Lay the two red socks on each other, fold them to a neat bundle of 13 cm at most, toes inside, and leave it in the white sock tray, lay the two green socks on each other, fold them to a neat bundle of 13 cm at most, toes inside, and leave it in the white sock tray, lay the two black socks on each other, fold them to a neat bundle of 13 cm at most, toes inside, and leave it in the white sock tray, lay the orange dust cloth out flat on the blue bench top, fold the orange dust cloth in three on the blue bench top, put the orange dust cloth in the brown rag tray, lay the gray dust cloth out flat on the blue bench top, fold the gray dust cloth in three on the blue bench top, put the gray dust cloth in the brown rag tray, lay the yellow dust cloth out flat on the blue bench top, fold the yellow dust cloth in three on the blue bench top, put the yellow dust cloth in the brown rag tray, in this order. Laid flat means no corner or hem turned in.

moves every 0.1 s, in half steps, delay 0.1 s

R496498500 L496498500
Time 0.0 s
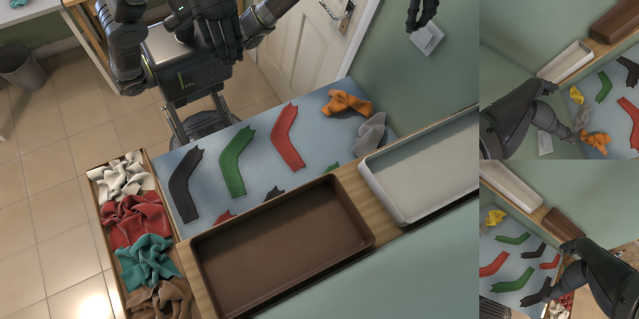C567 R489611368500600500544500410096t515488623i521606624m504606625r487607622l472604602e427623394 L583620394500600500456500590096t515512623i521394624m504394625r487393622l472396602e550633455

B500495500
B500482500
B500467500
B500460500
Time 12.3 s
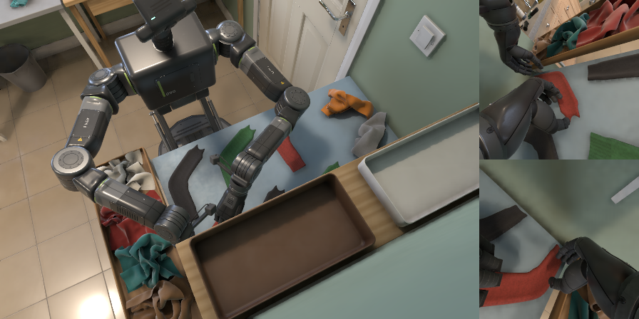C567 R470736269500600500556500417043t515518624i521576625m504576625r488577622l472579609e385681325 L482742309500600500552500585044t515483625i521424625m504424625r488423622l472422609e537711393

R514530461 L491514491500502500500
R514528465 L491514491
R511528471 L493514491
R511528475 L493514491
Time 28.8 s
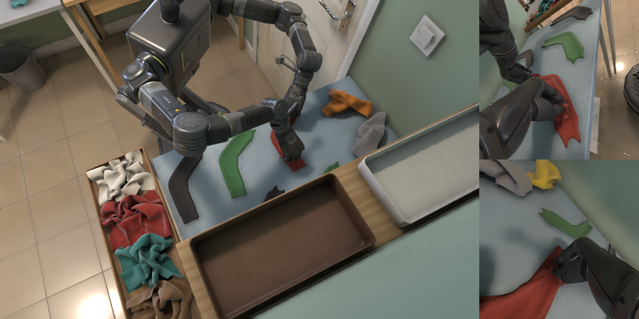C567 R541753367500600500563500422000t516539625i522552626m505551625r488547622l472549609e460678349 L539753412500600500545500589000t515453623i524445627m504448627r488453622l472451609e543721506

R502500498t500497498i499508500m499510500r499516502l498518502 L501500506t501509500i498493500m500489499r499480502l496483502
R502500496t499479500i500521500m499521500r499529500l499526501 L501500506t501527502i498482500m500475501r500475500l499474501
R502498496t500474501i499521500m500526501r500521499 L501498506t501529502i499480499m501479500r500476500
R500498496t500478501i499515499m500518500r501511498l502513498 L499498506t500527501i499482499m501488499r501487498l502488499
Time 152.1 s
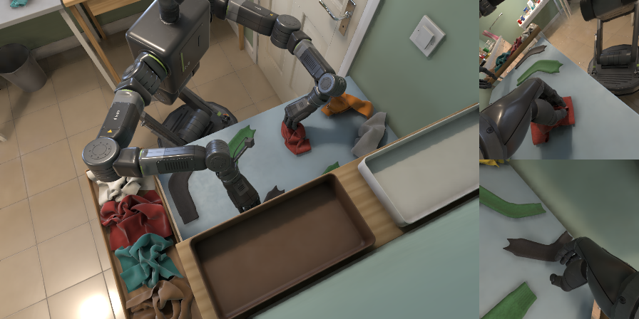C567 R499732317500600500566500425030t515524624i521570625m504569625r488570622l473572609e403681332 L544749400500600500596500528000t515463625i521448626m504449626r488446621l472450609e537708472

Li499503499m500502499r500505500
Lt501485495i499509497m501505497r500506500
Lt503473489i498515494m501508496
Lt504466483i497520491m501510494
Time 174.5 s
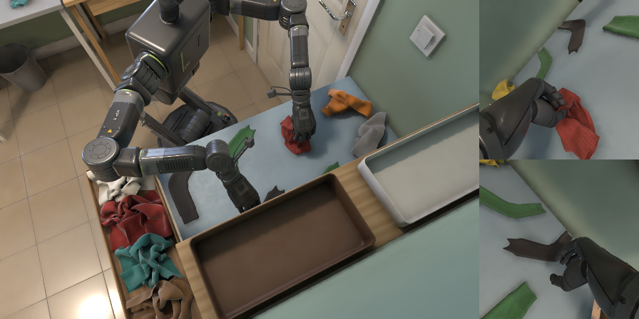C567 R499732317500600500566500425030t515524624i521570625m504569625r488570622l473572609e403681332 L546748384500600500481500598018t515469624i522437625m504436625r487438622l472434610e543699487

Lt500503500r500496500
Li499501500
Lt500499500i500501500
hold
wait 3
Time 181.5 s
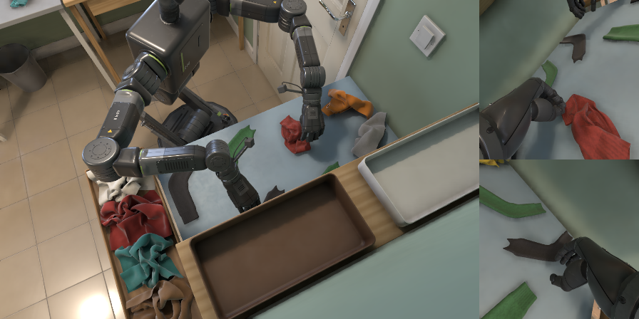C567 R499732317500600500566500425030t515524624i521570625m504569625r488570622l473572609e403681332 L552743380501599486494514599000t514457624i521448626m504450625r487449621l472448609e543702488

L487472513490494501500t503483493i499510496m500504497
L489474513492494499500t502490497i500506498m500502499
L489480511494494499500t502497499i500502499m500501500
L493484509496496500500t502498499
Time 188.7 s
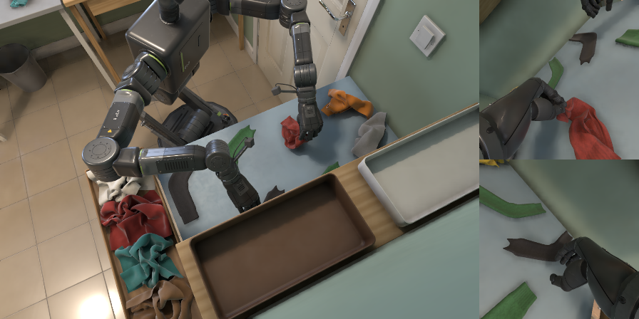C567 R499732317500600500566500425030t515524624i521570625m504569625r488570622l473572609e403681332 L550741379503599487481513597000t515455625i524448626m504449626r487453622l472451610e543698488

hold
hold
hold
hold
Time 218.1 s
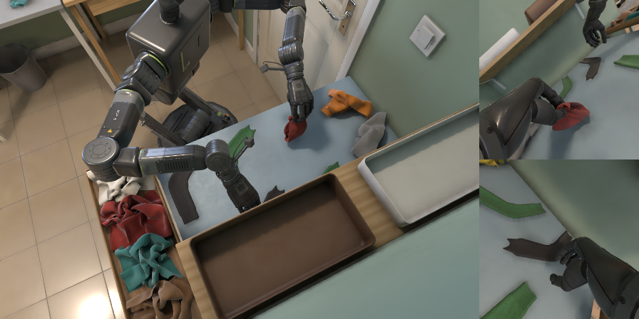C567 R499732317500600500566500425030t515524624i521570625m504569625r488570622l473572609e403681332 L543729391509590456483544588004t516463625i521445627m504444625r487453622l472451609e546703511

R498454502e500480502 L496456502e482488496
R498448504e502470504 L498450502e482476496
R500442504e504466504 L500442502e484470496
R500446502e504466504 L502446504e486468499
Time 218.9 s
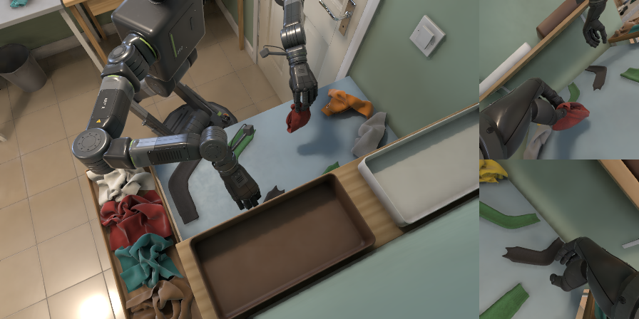C567 R499713317500600500566500425030t515524624i521570625m504569625r488570622l473572609e403671333 L543710391509589456483545588004t516463625i521445627m504444625r487453622l472451609e541694511

R500450502e502460504 L500452504e488464499
R500454502e502462504 L500456502e488464499
R500456502e502462504 L500458502e488464497
R500452502e502460504 L500452502e488464497
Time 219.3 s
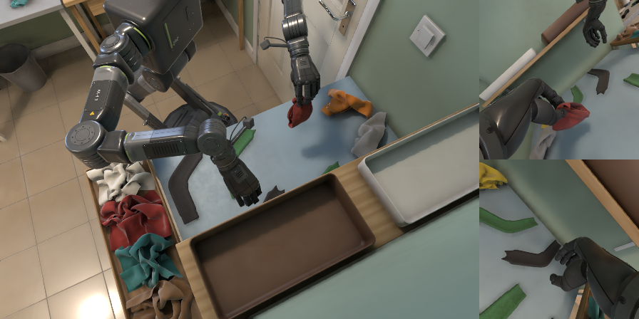C567 R499703317501600500566500425030t515524624i521570625m504569625r488570622l473572609e403661334 L543701391509589456483545588004t516463625i521445627m504444625r487453622l472451609e538685510

R500452502e504460502 L500450502e490464497
R500452504e504462502 L500454504e490466497
R500454504e504464502 L500454504e490466497
R500454502e504462502 L500454502e490466497
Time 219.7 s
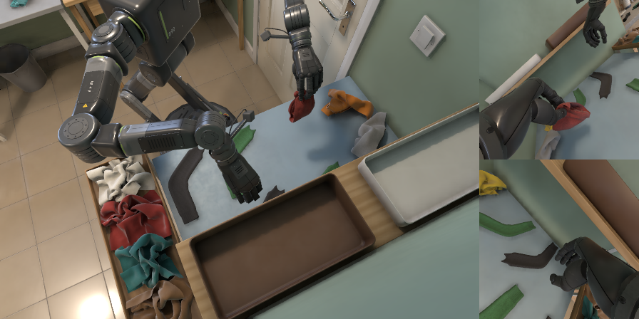C567 R499695317501600500566500425030t515524624i521570625m504569625r488570622l473572609e403655335 L543693391509589456483545588004t516463625i521445627m504444625r487453622l472451609e536680510

R500452502e504462502 L500454502e490466495
R500452502500500502500e504464500 L500452502e491468493
R500456504e504466500 L500456502500500502500e491472493
R500464504e502470500 L500466504e490478495
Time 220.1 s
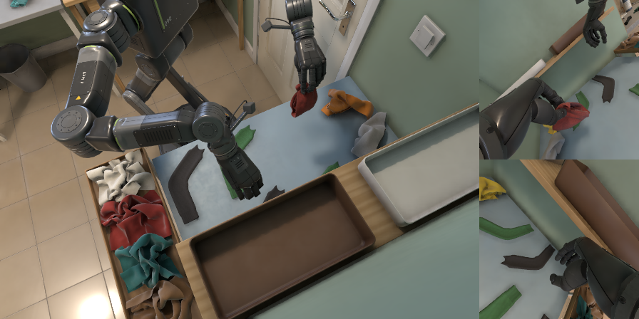C567 R499685317500600500566500425030t515524624i521570625m504569625r488570622l473572609e404646335 L543683391509589456483545588004t516463625i521445627m504444625r487453622l472451609e534672509

R500476504e500484500 L500478504e492492495
Re502500500 Le495504493
R498496504
R498494502
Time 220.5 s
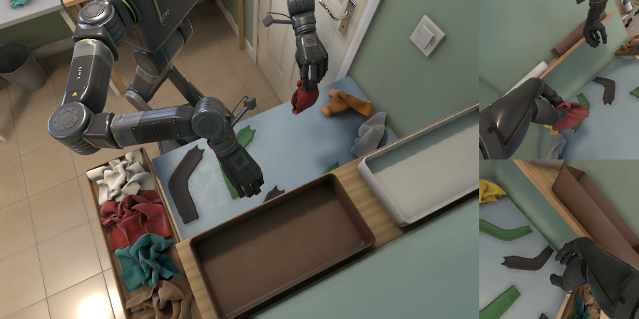C567 R499683317500600500566500425030t515524624i521570625m504569625r488570622l473572609e404644335 L544680391508589456483545588004t515463625i521445627m504444625r487453622l472451609e533672508

hold
hold
hold
hold
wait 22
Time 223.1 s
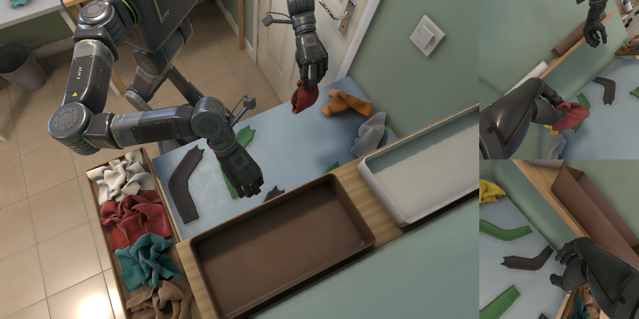C567 R499682317500600500566500425030t515524624i521570625m504569625r488570622l473572609e404644335 L543680391508589456483545588004t515463625i521445627m504444625r487453622l472451609e533671508

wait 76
R495496510500498500500 L500480504498496500500
R492496517 L501460506496492498500
R487494525500494500500 L503436506492486497500
R485492531500494500500 L505424509490484497500
R484492533500492498500 L505416509490484497500
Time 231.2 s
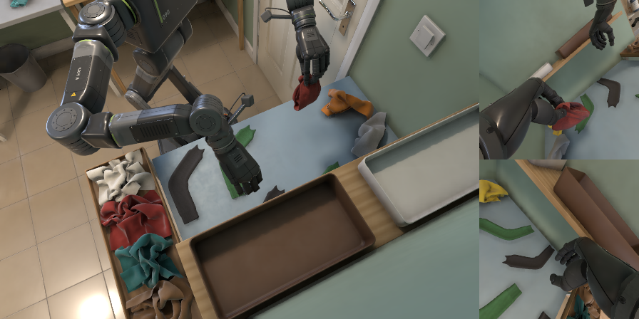C567 R498682320500600500568500426030t515524624i521570625m504569625r488570622l473572609e402644335 L544672391513588454478548585004t515463625i521445627m504444625r487453622l472451609e533669508

R484494535500492500500 L505416509490482497500
R484494533500492500500 L507416509490482497500
R486494533500492500500 L507418509490482497500
R484494533500492500500 L507416509490482495500
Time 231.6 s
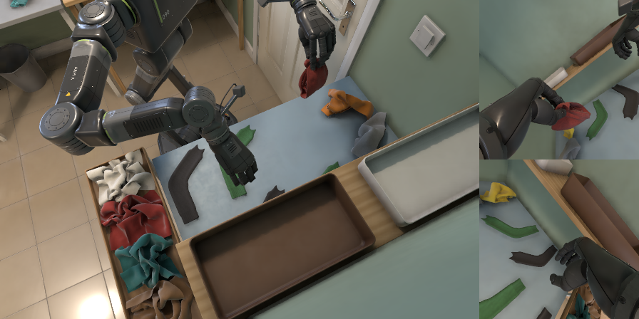C567 R495681326500600500572500430030t515524624i521570625m504569625r488570622l473572609e398644335 L546655392520584450469554578004t515463625i521445627m504444626r487453622l472451609e535663505

R484494535500494500500 L505416509490484495500
R484492535500494500500 L505416509490484495500
R484492533500492500500 L505418509490482495500e504454484
R485492531500492500500 L505422507492482495500e502456482
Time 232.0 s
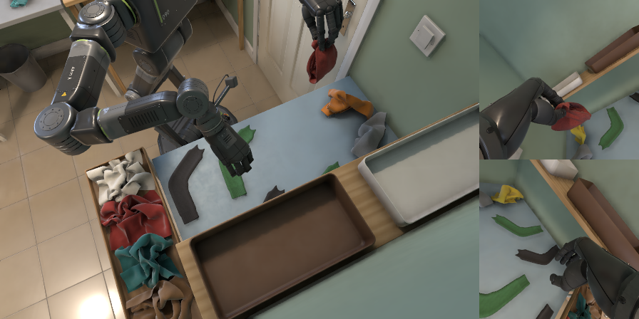C567 R492680332500600500575500434030t515524624i521570625m504569625r488570622l473572609e395644335 L548639393528580448462560571004t514463625i521445627m504444626r487453622l472451609e535656502

R487494527500494500500 L503430506492486495500e500462482
R489496523500496500500 L501444506494490497500
R494496517500496500500 L503460506496492498500
R497496512 L502478504498494498500
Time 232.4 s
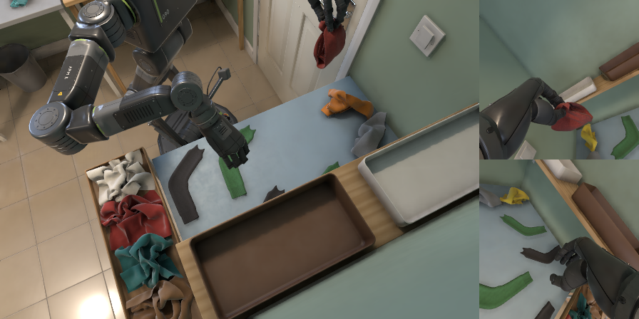C567 R489680337500600500577500437030t515524624i521570625m504569625r488570622l473572609e394644335 L549626394535577447457563565004t514463625i521445627m504443626r487453622l472451609e535649499

hold
hold
hold
hold
B503501494
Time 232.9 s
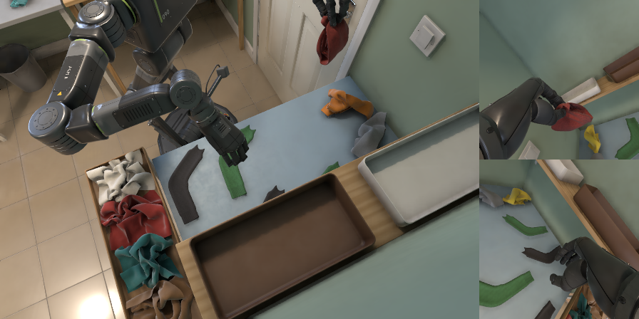C567 R489680338500600500578500437030t515524624i521570625m504569625r488570622l473572609e393644335 L549625394537577447457564563004t514463625i521445627m504443626r487453622l472451609e535649498

B510504479
B519508461
B525510450
B526510448
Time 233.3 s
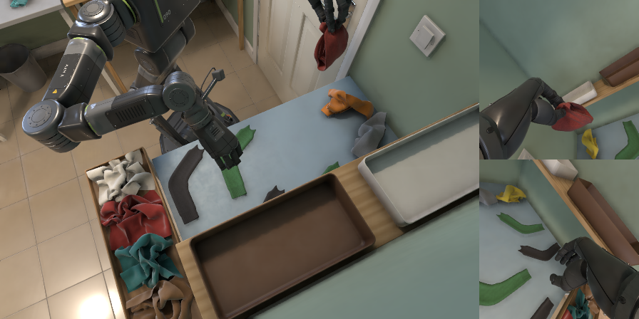C567 R483679332501600500572499431030t515524624i521570625m504569625r488570622l473572609e388644338 L547624384533577445462564567004t514463625i521445627m504443626r487453622l472451609e545649486

L506500499 B522509455
B515506470
B506502488
B500500498
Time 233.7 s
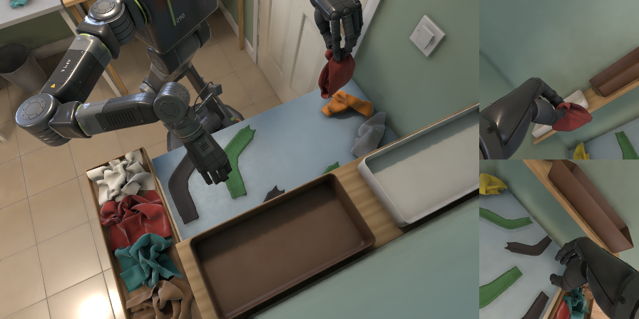C567 R479680324500600500564500423030t515524624i521570625m504569625r488570622l473572609e382644342 L548625368525577441470564571004t514463625i521444627m504443626r487453622l472451609e554649473

L491494509498500500500i498523490 B499500499
B501500497
B502501496
B503501495
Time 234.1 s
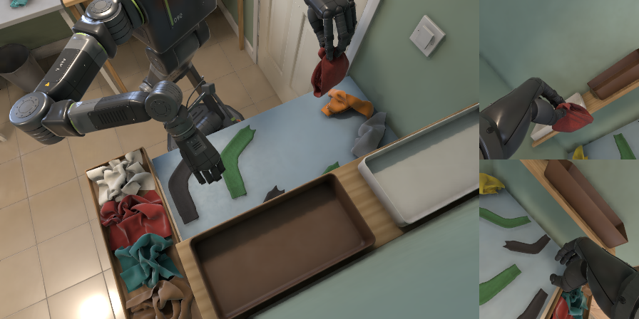C567 R476679325501600500564499423030t515524624i521570625m504569625r488570622l473572609e382644342 L545624368525576441471565570003t515463625i523445627m504443626r487453622l472451609e554649473

B504501494
B504502493
B504502491
B504502490
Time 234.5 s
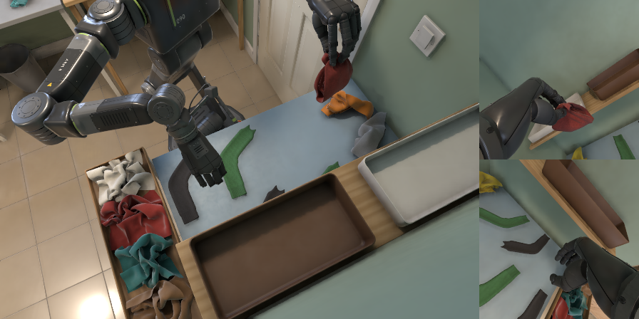C567 R476680323500600500562500422030t515524624i521570625m504569625r488570622l473572609e382644343 L547625365524577440471564571003t515463625i523445627m504443626r487453622l472451609e556649471

B505502490
B506502489
B506503488
B506503487
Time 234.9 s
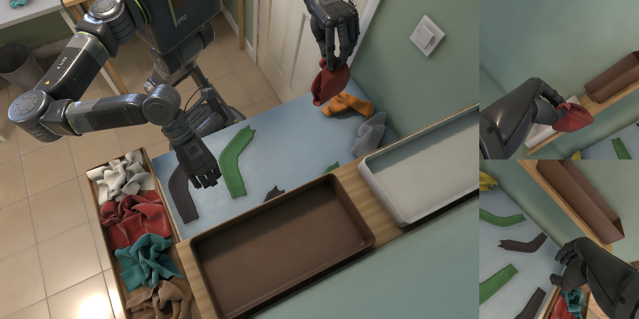C567 R473680322500600500559500420030t515524624i521570625m504569625r488570622l473572609e380644344 L545625361522577439474564572003t516463625i523445627m504443626r487453622l472451609e559649465

B507503486
B507503485
B507503485
B508503484
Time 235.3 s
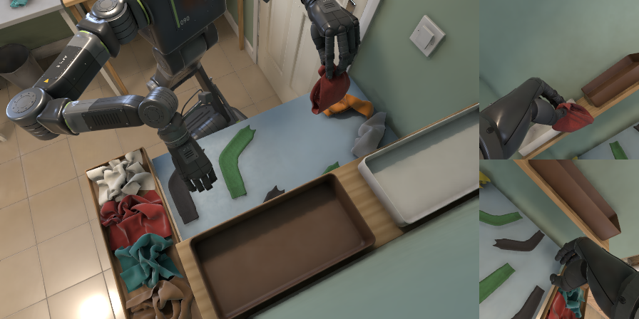C567 R470680319500600500556500417030t515524624i521570625m504569625r488570622l473572609e378644346 L544625356519577439477564573003t516463625i523445627m504443626r487453622l472451609e562649459

B508503484
B508503483
B508503483
B508504483
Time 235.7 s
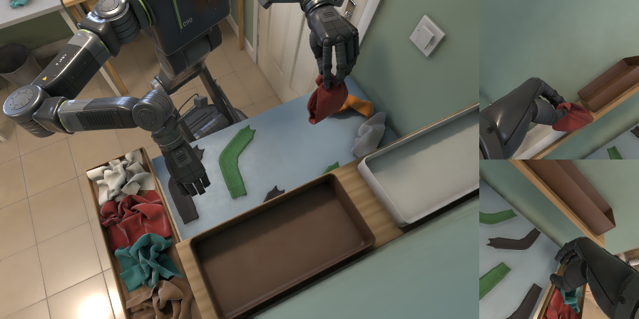C567 R467680317500600500552500415030t515524624i521570625m504569625r488570622l473572609e376644348 L542625350516577438480564574003t516463625i523445627m504443626r487453622l472451609e564649453

B508504482
B509504482
B509504482
B509503482
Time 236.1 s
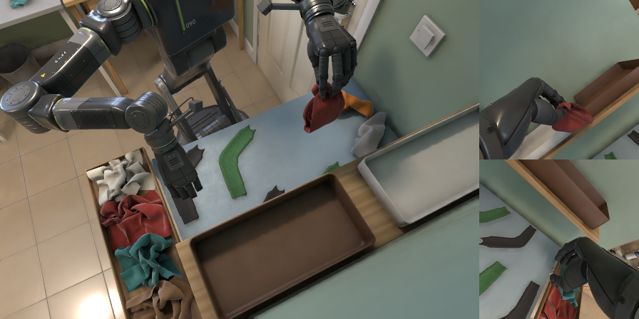C567 R462680315500600500547500412030t515524624i521570625m504569625r488570622l473572609e373644351 L539625343513577437485564575003t516463625i523445627m504444626r487453622l472451609e568649443

B508503483
B508504483
B508504483
B509503483
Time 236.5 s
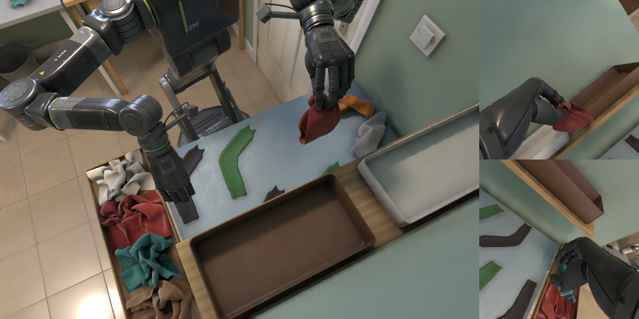C567 R458680312500600500542500409030t515524624i521570625m504569625r488570622l473572609e371644354 L536625336509577436489564576003t516463625i524445627m504444626r487453622l472451609e571649436

B508503483
B508503484
B508503484
B507503485
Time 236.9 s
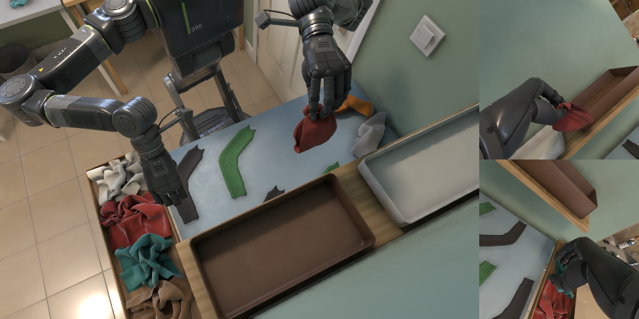C567 R454680311500600500538500407030t515524624i521570625m504569625r488570622l473572609e369644355 L534625331506577436492564576003t516463625i524445627m504444626r487453622l472451609e572649430

B507503485
B507503487
B506503487
B505503488
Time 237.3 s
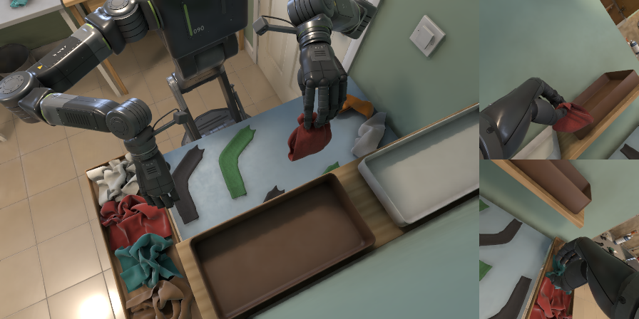C567 R450680309500600500534500406030t515524624i521570625m504569625r488570622l473572609e368644358 L531625326504577436496564576003t516463625i524445627m504444626r487453622l472451609e574649423

B505502489
B505502490
B505502491
B504502491
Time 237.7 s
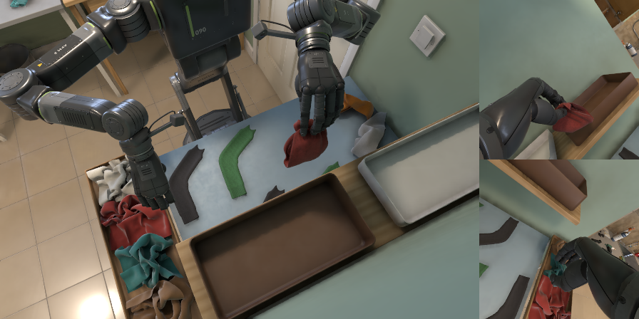C567 R447680308500600500530500405030t515524624i521570625m504569625r488570622l473572609e366644360 L528625322501577436499564577003t516463625i524445627m504444626r487453622l472451609e575649416

B503501493
B503501494
B503501495
B502501496
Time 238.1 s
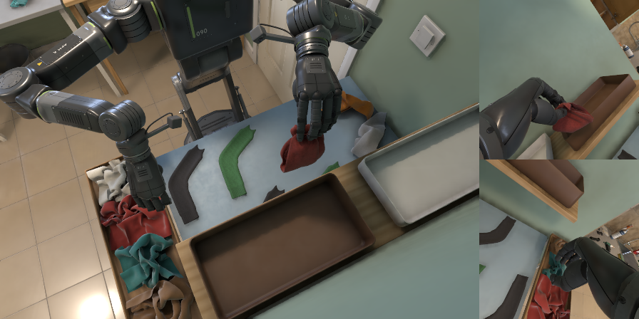C567 R446680308500600500528500404030t515524624i521570625m504569625r488570622l473572609e366644361 L527625320500577436500564577003t517463625i524445627m504444626r487453622l472451609e575649414

B501501497
hold
hold
hold
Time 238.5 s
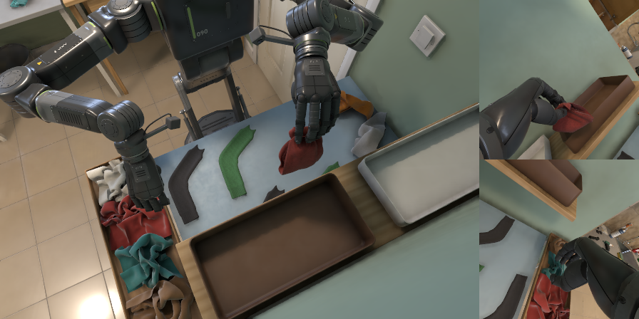C567 R445680307500600500527500404030t515524624i521570625m504569625r488570622l473572609e365644361 L526625319499577436501564577003t517463625i524445627m504444626r487453622l472451609e575649413

hold
hold
hold
hold
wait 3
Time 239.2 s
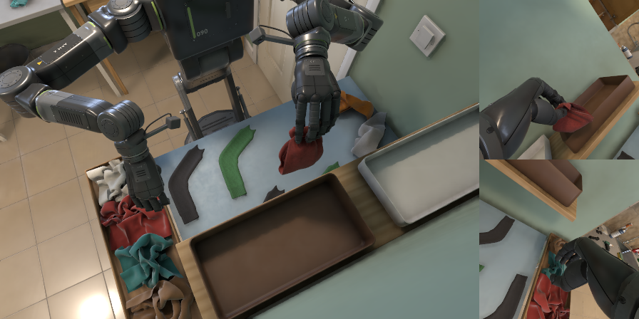C567 R445680308500600500527500404030t515524624i521570625m504569625r488570622l473572609e365644361 L526625319499577436501564577003t516463625i524445627m504444626r487453622l472451609e575649413

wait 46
L520498500500498500500
L541498494500494500500
L566498487502492500500
L580498484502490500500
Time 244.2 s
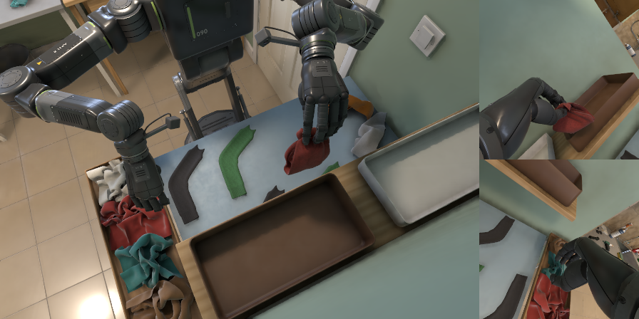C567 R445680308500600500527500404030t515524624i521570625m504569625r488570622l473572609e365644361 L533625317501577436499564577003t516463625i524445627m504444626r487453622l472451609e577649414

L590498484502488500500
L590498488502488500500
L590498489502488500500
L587498491502490500500
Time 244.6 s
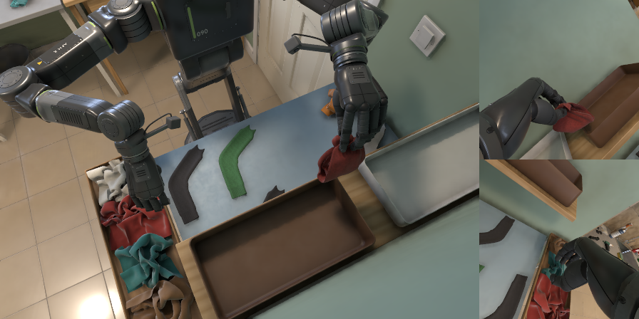C567 R445680308500600500527500404030t515524624i521570625m504569625r488570622l473572609e365644361 L549625314506578438493562578003t516463625i524445627m504444626r487453622l472451609e579649417

L587500493502490500500
L587500495502488500500
L587500499502488500500e513490513
L586500501504488500500e514486518
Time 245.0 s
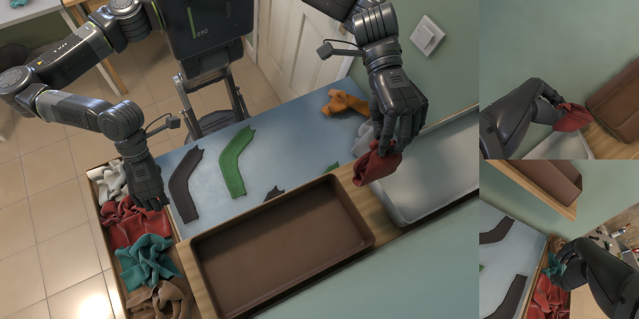C567 R445680308500600500527500404030t515524624i521570625m504569625r488570622l473572609e365644361 L566626312510579440487561578003t516463625i524445627m504444626r487453622l472451609e582649420

L584500505504490500500
L584500509502490500500
L585502511502488500500
L583502513502488500500
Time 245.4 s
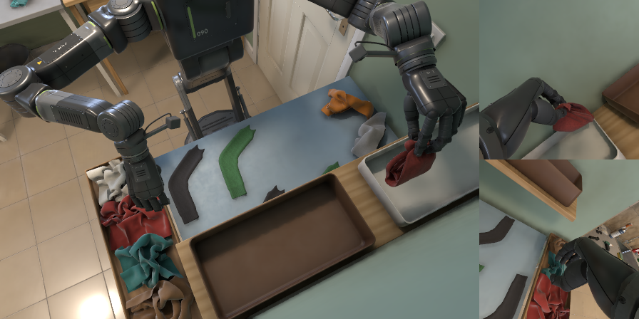C567 R445680308500600500527500404030t515524624i521570625m504569625r488570622l473572609e365644361 L583626313514581443481559579003t516463625i524445627m504444626r487453622l472451609e585646423

L583502515502488500500
L583504517504490500500
L583508517504490502500
L584508519504490502500
